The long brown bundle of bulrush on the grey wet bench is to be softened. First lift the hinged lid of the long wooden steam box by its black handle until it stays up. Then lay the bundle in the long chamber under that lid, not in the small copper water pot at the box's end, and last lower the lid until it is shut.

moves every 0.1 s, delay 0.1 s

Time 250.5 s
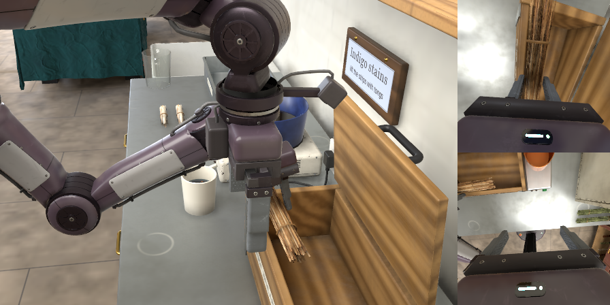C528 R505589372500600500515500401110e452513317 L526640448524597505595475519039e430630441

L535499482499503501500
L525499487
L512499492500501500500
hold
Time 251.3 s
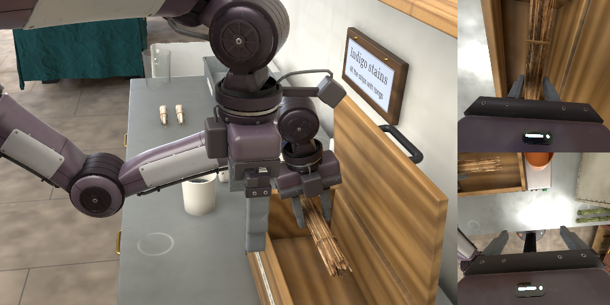C528 R505589372500600500515500401110e452513316 L541640441522597504596477515039e443619438

L500500500
hold
hold
L498499500
hold
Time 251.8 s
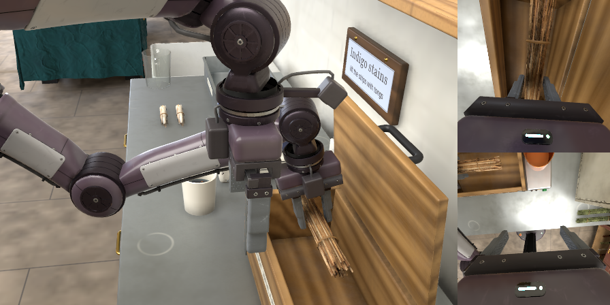C528 R505589372500600500515500401110e452513316 L541641441522597504596477515039e443619438

hold
L499512500500500501500
L500525500499500502500
L501536500499500503500
L501543500499500504500
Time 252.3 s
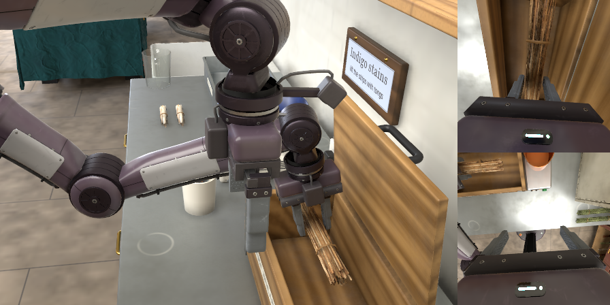C528 R505589372500600500515500401110e452513316 L541647441520598503597479515039e443619438

L501546500500500504500
L502545501500500503500
L503541501
L502536500
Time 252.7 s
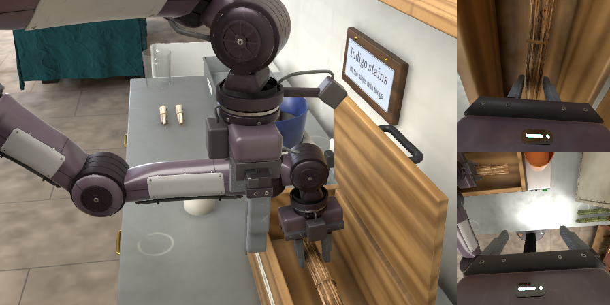C528 R505589372500600500515500401110e452513316 L543667442514599503598486515039e444618438

L502526500500500500500
L501518500
L500512500
L499511499500500499517
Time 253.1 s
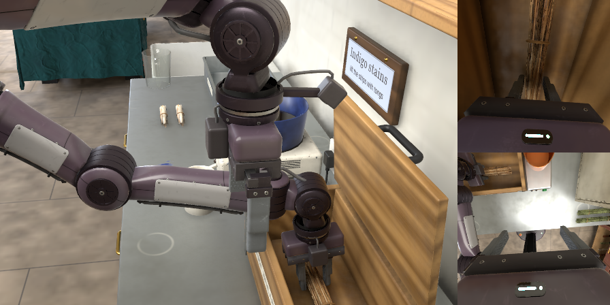C528 R505589372500600500515500401110e452513316 L545680442513599502598486515039e447614438

L499505499
L498500500500500500500
hold
hold
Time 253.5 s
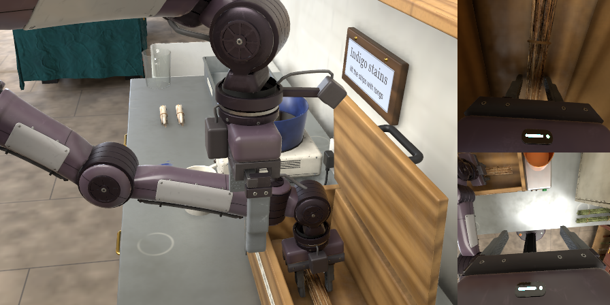C528 R505589372500600500515500401110e452513316 L545684442514599502598486515056e448613438

hold
hold
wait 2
L497498500
L496497500
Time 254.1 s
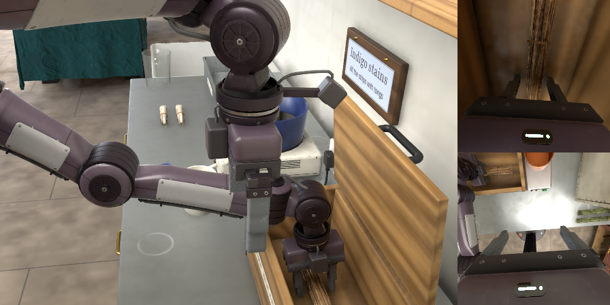C528 R505589372500600500515500401110e452513316 L545684442514599502598486515056e448613438

L495497500
hold
hold
L498498500
R498497500e502499503 L498495500e505490504
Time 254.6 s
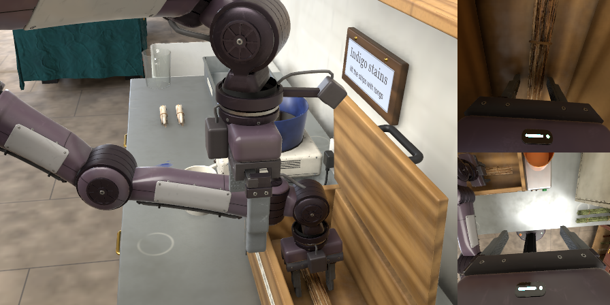C528 R505589372500600500515500401110e452513316 L545683442514599502598486515056e447614438

R498490500e502491503 L498488500e504484504
R498482500e502484504 L497481500e504477501
R498478500e503481504 L497478500e504474500
R498481500e503482503 L497480500e505474500
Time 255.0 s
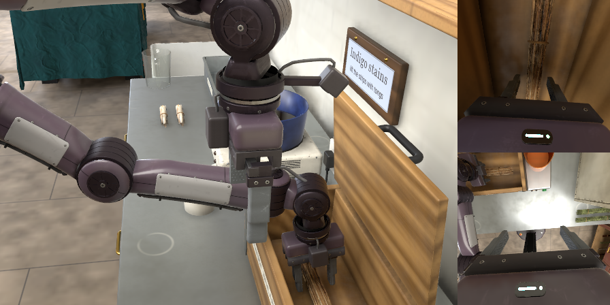C528 R505585372500600500515500401110e452509316 L545679442514599503598486515056e447610439

R499488499e503489503 L497487500e505480500
hold
R499499500
hold
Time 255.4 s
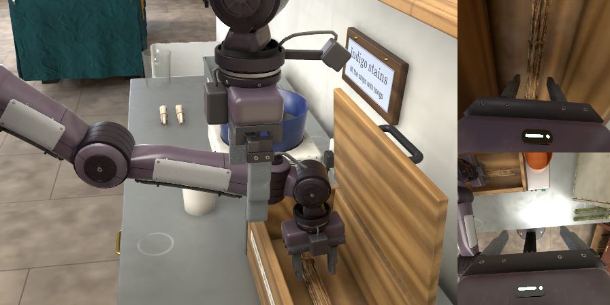C528 R505579372500600500515500401110e452503316 L544673442514599502598486515056e447604439

hold
hold
L495484499
L494469499
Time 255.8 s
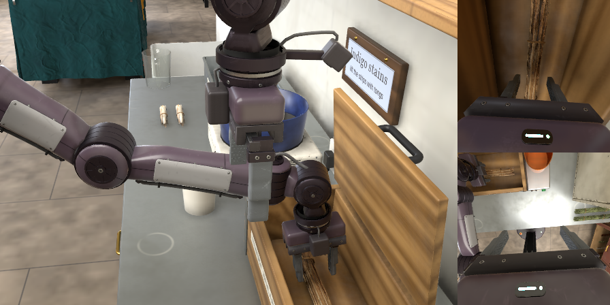C528 R505579372500600500515500401110e452503316 L545673442514599502598486515056e447604439

L493457500500500499500
L493450500500500497494
L496447501501500493500
L499446502502500489489
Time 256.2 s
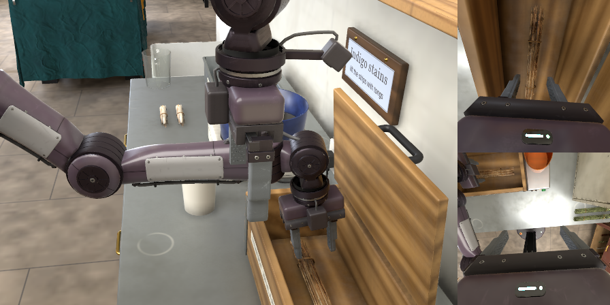C528 R505579372500600500515500401110e452503316 L542653442518598502597482515056e441611439

L501445503502500487500
L502444503502500486493
L502444503503500485500
L502445503503500485495
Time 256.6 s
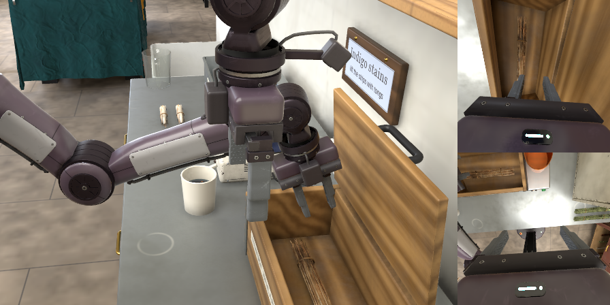C528 R505579372500600500515500401110e452503316 L543631443535593505592464514038e439613439

L502445503502500486500
L502444503502500486494
L505445503502500486500
L511448504502500488497
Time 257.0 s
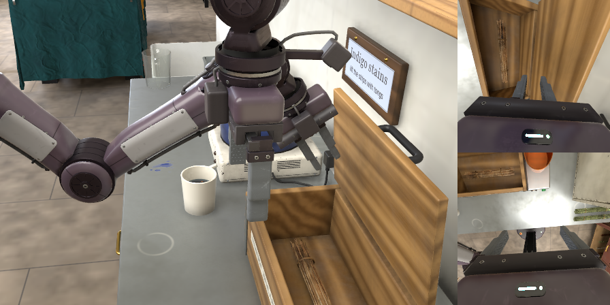C528 R505579372500600500515500401110e452503316 L544607444555583508582444512027e439613442

L523459506501500492500
L533472507
L538486506500500502500
L538496505500500504500
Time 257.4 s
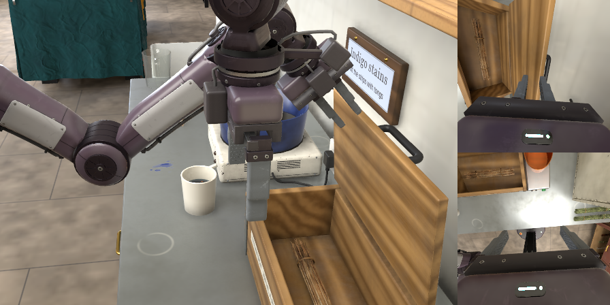C528 R505579372500600500515500401110e452503317 L557588447565576510575435512024e450599442

L531500504499500504500
L521501503499500503500
L509500501
Le503492504
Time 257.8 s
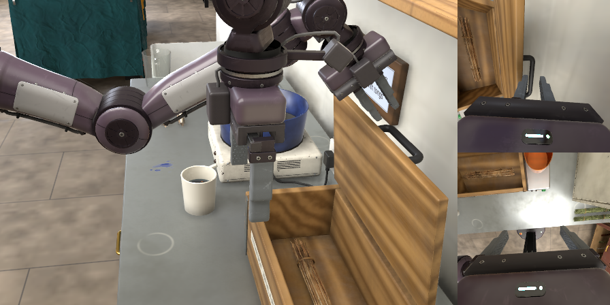C528 R506579372500600500515500401110e452503316 L569588449560580509579439512024e456588442

L498500499500500500500
hold
hold
hold
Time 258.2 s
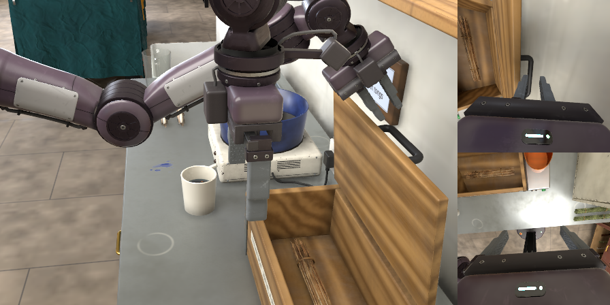C528 R505579373500600500515500401110e452503316 L570588449560580509579440512024e456586443

hold
hold
L498500499
hold
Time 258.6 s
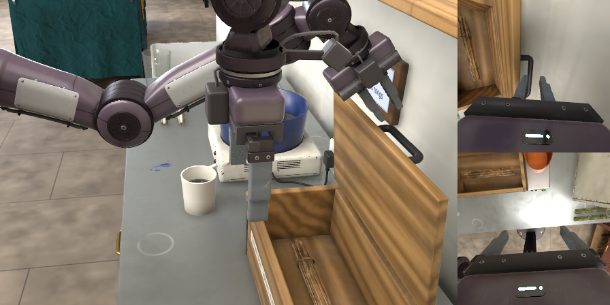C528 R505579372500600500515500401110e452503316 L570588449560580509579440512024e456586443

hold
hold
L508511502500500504500
L516522503499500508500
L511522501498500509500
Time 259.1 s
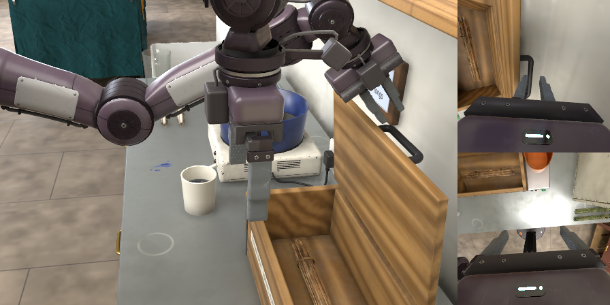C528 R505579372500600500515500401110e452503316 L572591449558581509580442512024e457584443

L502518500499500508500
L500515500
L502513500
L500508500
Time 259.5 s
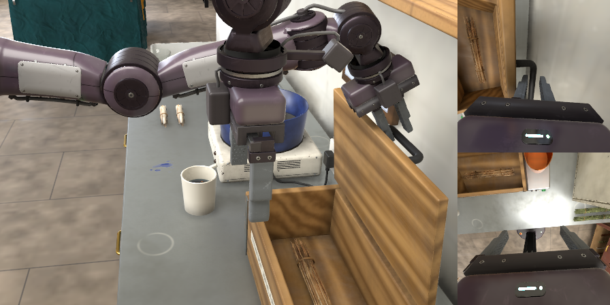C528 R506579372500600500515500401110e452503316 L577601450548587508586451513024e460570442

hold
hold
L496499500500500500486
hold
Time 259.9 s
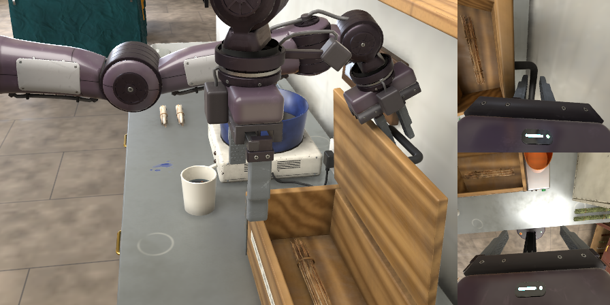C528 R505579372500600500515500401110e452503316 L577602450548587508586451513024e461570442

hold
hold
hold
hold
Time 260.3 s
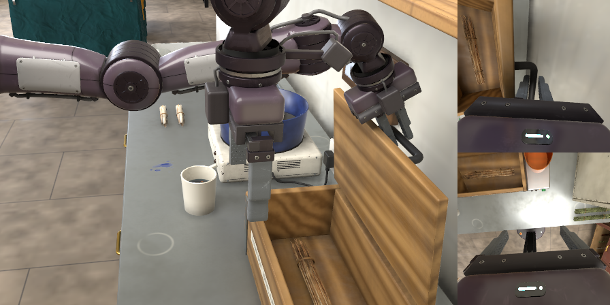C528 R505579372500600500515500401110e452503316 L577602450548587508586451513014e461569442

hold
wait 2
L489498498499500499500
L481498497500500497500
L478499497500499497500
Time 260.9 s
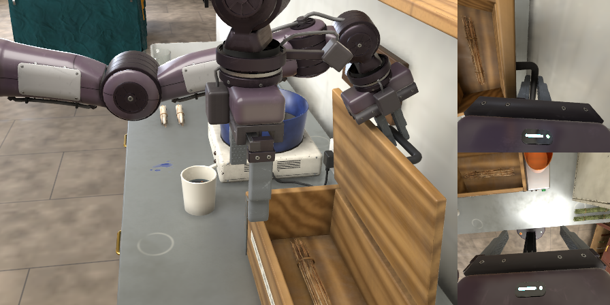C528 R506579372500600500515500401110e452503316 L575602450549587508586450512014e460574442

L474501496500499497500
L467504495500499495500
L462508494500499494500
L458513494500499493500
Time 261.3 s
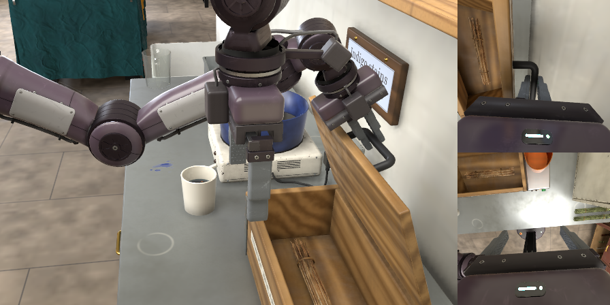C528 R505579372500600500515500401110e452503316 L561603448557581509581442512014e449601443

L456519493500500492500
L457526493500500493500
L459531494500499495500
L463537495e459528509
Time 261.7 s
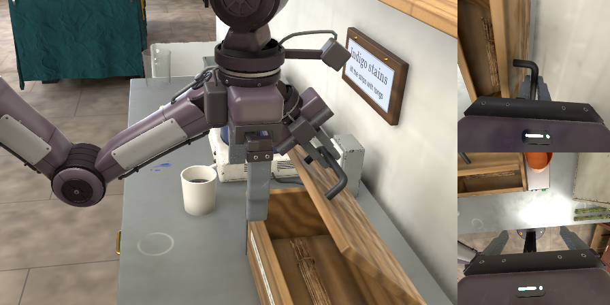C528 R505579372500600500515500401110e452503316 L544612445566575510574434511014e434617444

L468540495
L473543496
L478541497
L485533498
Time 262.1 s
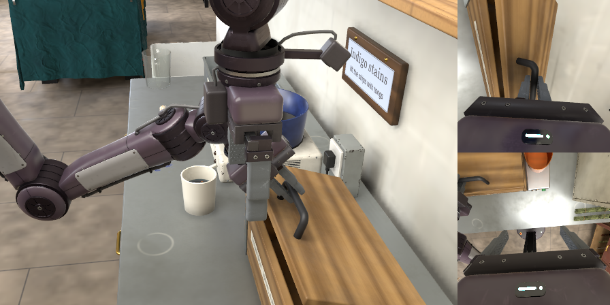C528 R505579373500600500515500401110e452503317 L530631443566574510573433511014e412629449

L490525499
L494519499
L496513499499500500522
L497505500
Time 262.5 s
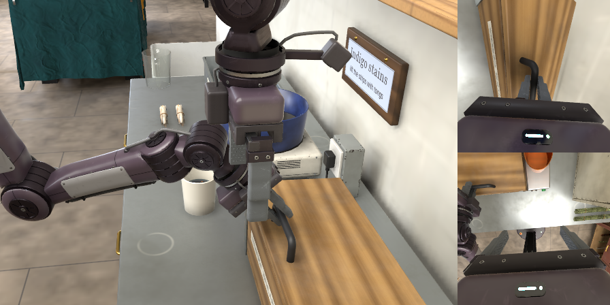C528 R505579373500600500515500401110e452503317 L527640442566574510574433511014e406630451

hold
L499499500
hold
hold
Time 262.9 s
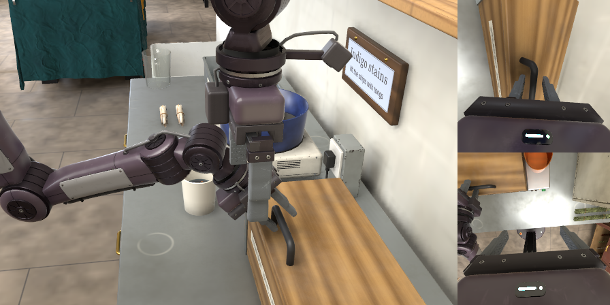C528 R505579373500600500515500401110e452503317 L527641442566574510574433511036e406631450

hold
hold
L491490498
L482480497500500500520
L477470496
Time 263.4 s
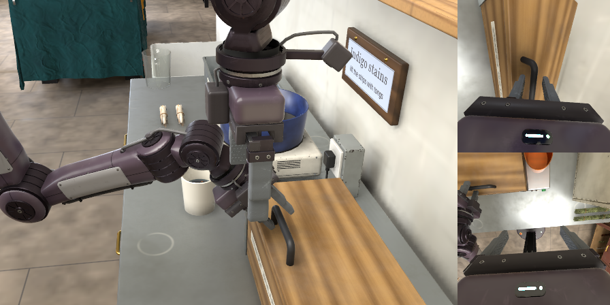C528 R506579373500600500515500401110e452503317 L525638442566574510574433511036e405631450

L477462496500499500540
L479458496500499500540
L483458497501500500540
L487466498501500500540
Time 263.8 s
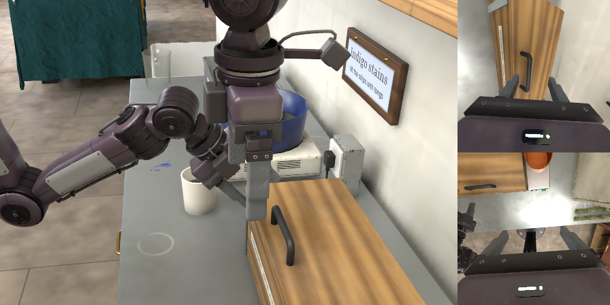C528 R505579372500600500515500401110e452503317 L515621440566574510573433512069e404632448

L491475499500500500534
L495486499
hold
hold
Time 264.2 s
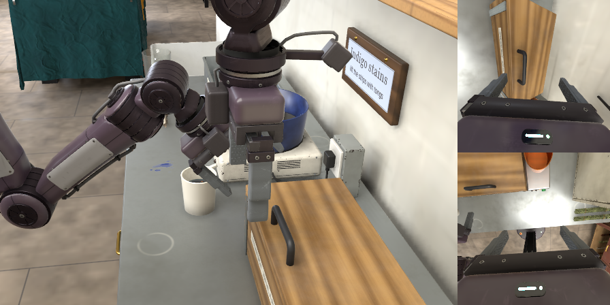C528 R505579372500600500515500401110e452503317 L512612440566574510573433511110e408631446

hold
hold
L499499500
hold
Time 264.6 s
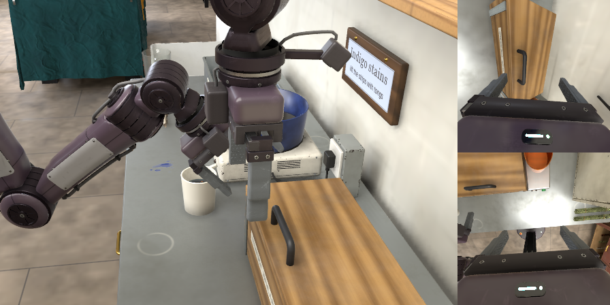C528 R505579373500600500515500401110e452503317 L512612440566574510573433511110e408631446

hold
L499499500
hold
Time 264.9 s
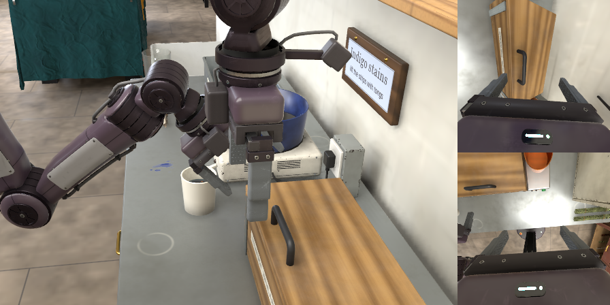C528 R505579372500600500515500401110e452503317 L512612440566574510573433511110e408631446

hold
L499499499
done
